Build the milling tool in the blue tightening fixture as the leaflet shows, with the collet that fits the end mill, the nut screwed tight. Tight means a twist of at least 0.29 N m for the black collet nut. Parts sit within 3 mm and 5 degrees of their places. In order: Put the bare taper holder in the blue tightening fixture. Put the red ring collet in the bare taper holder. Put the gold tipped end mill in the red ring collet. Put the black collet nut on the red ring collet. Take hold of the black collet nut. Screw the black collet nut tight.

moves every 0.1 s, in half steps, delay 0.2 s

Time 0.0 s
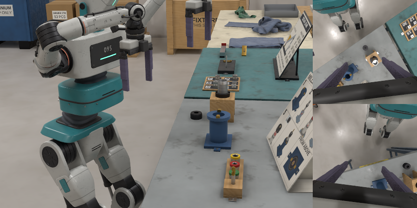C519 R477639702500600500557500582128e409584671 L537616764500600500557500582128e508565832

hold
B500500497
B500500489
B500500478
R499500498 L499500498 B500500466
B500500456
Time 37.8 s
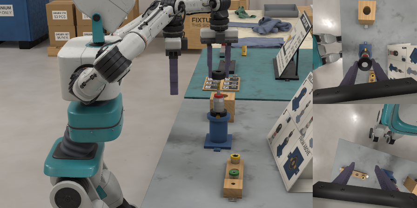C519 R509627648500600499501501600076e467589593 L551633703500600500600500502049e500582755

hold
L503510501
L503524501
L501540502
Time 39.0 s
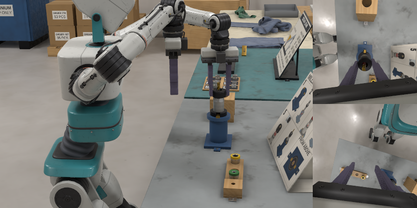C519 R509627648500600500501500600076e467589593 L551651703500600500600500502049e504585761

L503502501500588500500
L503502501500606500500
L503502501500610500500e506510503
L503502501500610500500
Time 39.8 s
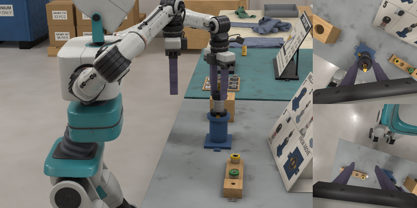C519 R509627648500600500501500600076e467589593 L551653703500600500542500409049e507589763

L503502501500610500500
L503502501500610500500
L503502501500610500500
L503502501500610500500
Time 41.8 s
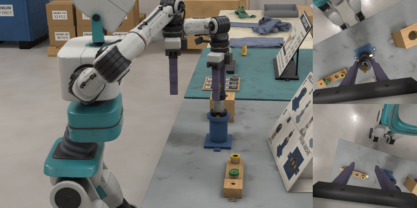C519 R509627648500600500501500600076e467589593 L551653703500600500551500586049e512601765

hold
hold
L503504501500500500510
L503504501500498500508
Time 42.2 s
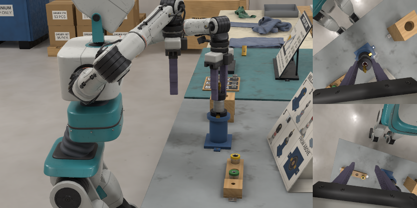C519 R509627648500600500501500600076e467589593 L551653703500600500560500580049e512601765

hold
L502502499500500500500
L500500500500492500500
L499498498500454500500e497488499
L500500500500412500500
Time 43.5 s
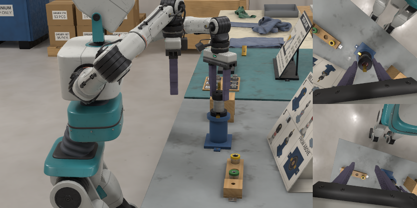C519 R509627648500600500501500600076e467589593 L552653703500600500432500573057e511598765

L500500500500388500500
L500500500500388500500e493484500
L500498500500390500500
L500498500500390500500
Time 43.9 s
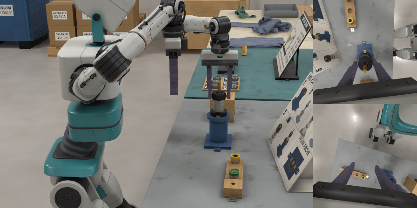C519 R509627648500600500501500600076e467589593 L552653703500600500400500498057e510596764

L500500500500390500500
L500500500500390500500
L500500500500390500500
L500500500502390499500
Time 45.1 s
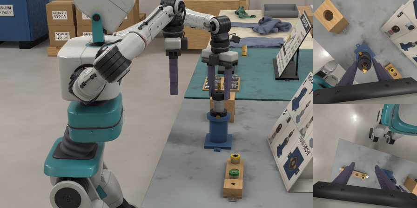C519 R509627648500600500501500600076e467589593 L552653703500600500582500442057e506588762

L500500500500436500500
hold
L500500500500498500500
L500500500500500500460
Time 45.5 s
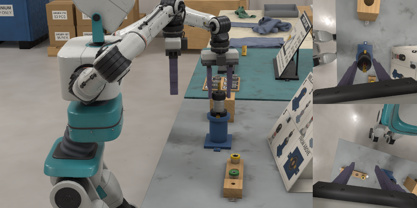C519 R509627648500600500501500600076e467589593 L552653703500600500600500508057e504585761

L500500500500500500460
L500500500500500500460
L502500499500500500460
L503500501500508500490
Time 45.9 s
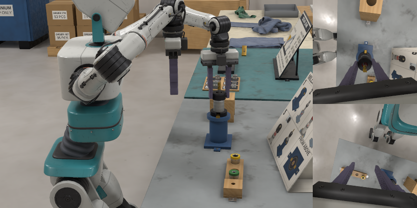C519 R509627648500600500501500600076e467589593 L551653703500600500600500509049e504585761

L503500501500546500490
L503500501500588500490
L503500501500608500500
L503500501500612500500
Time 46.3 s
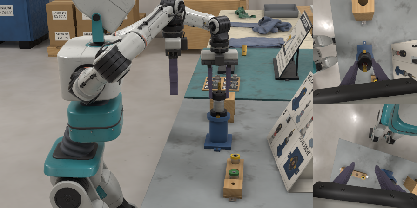C519 R509627648500600500501500600076e467589593 L551653703500600500599500486049e504586761

L503500501500612500500
L503500501500612500500
L503500501500610500500
L503500501500610500500
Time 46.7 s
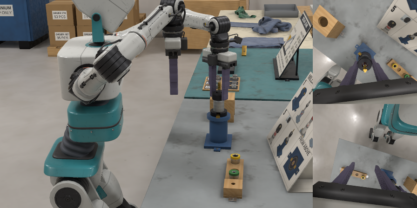C519 R509627648500600500501500600076e467589593 L551653703500600500556500417049e506589763

L503500501500612500500
L503500501500612500500e503506501
L503500501500610500500
L503500501500610500500
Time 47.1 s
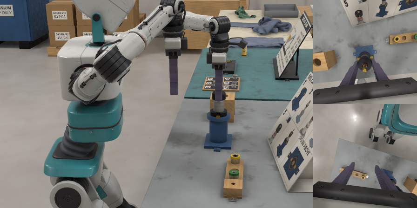C519 R509627648500600500501500600076e467589593 L551653703500600500475500403049e508592764

L503500501500612500500
L503500501500612500500
L503500501498610501500
L503500501498610501500
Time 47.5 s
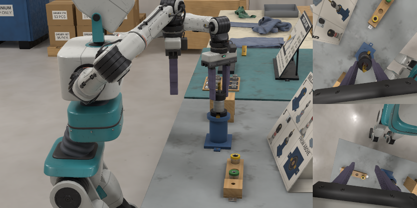C519 R509627648500600500501500600076e467589593 L551653703500600500411500453049e509594764

L503500501500612500500
L503500501500612500500
L503500501500610500500
L503500501500610500500
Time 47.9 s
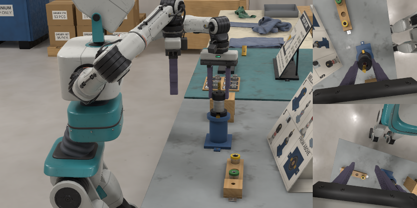C519 R509627648500600500501500600076e467589593 L551653703500600500406500535049e510597765

L503500501500610500500
L503500501500610500500
L503500501500612500500
L503500501500612500500
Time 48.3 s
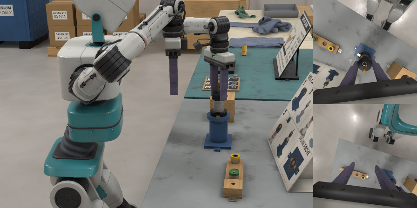C519 R509627648500600500501500600076e467589593 L551653703500600500463500593049e511599765

L503500501500610500500
L503500501500602500510e501500497
L503500501500566500508
L503500501500526500500
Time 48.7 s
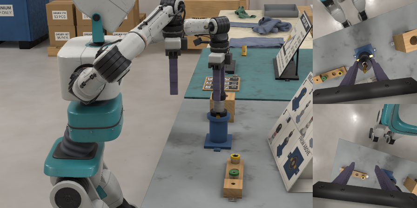C519 R509627648500600500501500600076e467589593 L551653703500600500543500590049e512601765

L503500501500506500500
hold
hold
hold
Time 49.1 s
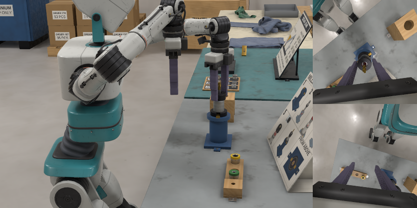C519 R509627648500600500501500600076e467589593 L551653703500600500561500579057e512601765

hold
L500500500500454500500
L500500500500408500500
L500500500500390500500
L499500498500390500500
L500500500500390500500
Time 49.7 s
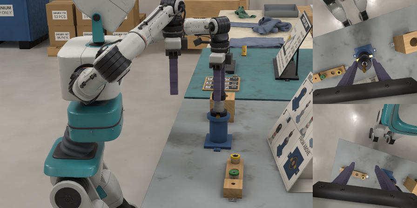C519 R509627648500600500501500600076e467589593 L552653703500600500521500598057e511600765

L500500500500390500500
L500500500498388501500
L500498500500388500500
L501498502500390500500e495484499
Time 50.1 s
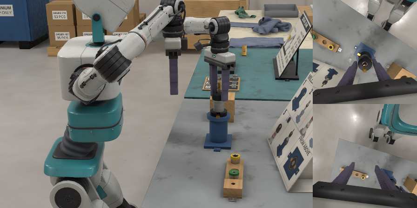C519 R509627648500600500501500600076e467589593 L551653703500600500441500581057e511599765

L500500500500390500500
L500500500500390500500
L500500500500390500500
L500500500500390500500
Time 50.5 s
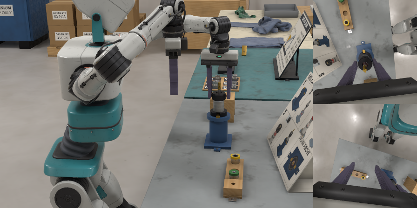C519 R509627648500600500501500600076e467589593 L552653703500600500401500510057e510596764

L500500500500390500500
L499500498499390498500
L500500500500390500500
L500500500500390500500
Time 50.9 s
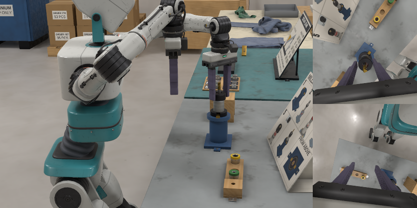C519 R509627648500600500501500600076e467589593 L552653703500600500426500433057e509595764

L500500500500390500500e491482496
L500500500500390500500
L500500500500388500500
L500500500500390500500
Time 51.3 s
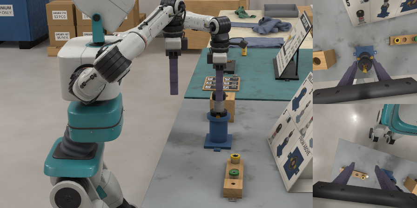C519 R509627648500600500501500600076e467589593 L552653703500600500500500400057e508592764

L500500500502390499500
L499500498500390500500
L500500500500390500500
L501500502501390502500
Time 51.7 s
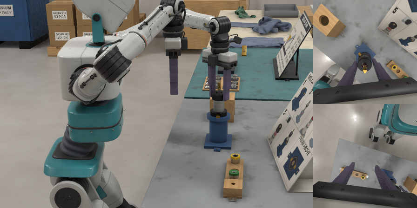C519 R509627648500600500501500600076e467589593 L552653703500600500574500433057e506589763

L500500500500396500500
L499500498500436500500
L498500501500478500500
hold
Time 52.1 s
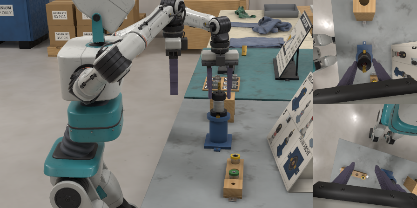C519 R509627648500600500501500600076e467589593 L552653703500600500600500504057e505586761

L501500502500500500460
L500500500500500500460
L500500500500500500460
hold
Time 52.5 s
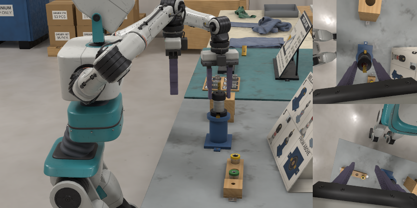C519 R509627648500600500501500600076e467589593 L551653703500600500600500508057e504586761

L503498501500502500490
L503498501500500500490
L502500499500508500490
L503500501500546500500
L503500501500588500500
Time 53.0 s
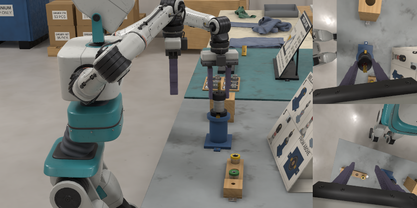C519 R509627648500600500501500600076e467589593 L551653703500600500600500508049e504586761

L503500501500608500500
L502500499500612500500
L502500499500612500500
L502500499500612500500e505508504
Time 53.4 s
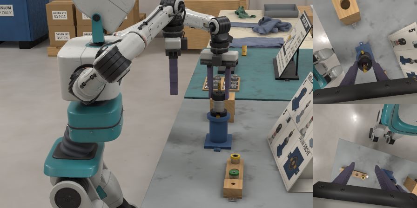C519 R509627648500600500501500600076e467589593 L551653703500600500589500454049e506588762

L503500501500610500500
L503500501500610500500
L503500501500610500500
L503500501500612500500
